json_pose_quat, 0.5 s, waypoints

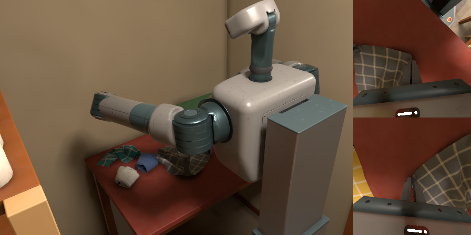R 491 -147 13, 0 0 -100, 33 94 0, 9. L 406 46 37, 0 0 -100, -71 71 0, 2. Base. Camera -520 660 980, 73 -46 -50, -56 -82 -7
{"right": {"position": [0.491, -0.147, 0.013], "rotation": [0.001, -0.167, -0.986, -0.002], "gripper": 0.009}, "left": {"position": [0.406, 0.046, 0.037], "rotation": [0.001, -0.381, 0.924, 0.000], "gripper": 0.002}, "base": [0.000, 0.000, 0.000]}

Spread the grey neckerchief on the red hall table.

{"right": {"position": [0.491, -0.146, 0.012], "gripper": 0.003}, "left": {"gripper": 0.000}}
